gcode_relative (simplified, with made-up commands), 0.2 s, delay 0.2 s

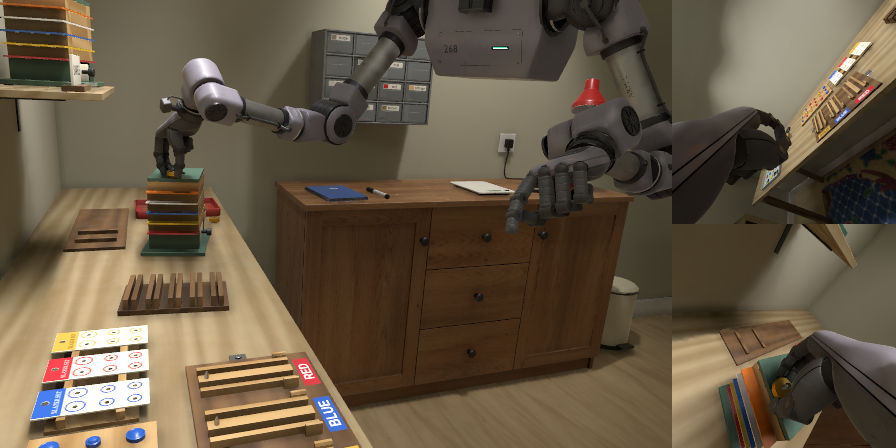R 575 -428 192, -1 0 -100, 7 -100 0, 28, tips 14 25 125, 22 69 125, 5 68 125, -12 41 57, -27 38 52. L 473 388 221, 43 30 -85, -90 25 -36, 0, tips 32 -78 94, 26 -110 121, 5 -40 64, -11 -38 59, -27 -36 54. Base. Camera 1123 659 396, -68 -69 -26, -72 69 5

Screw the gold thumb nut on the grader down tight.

T1 G91 G1 X-1.0 Y1.0 Z0.4 A0.0 B0.2 C23.8 S28.1
T1 M100 (ring) 0.1 0.0 1.8
T1 M100 (little) 0.0 0.0 1.4
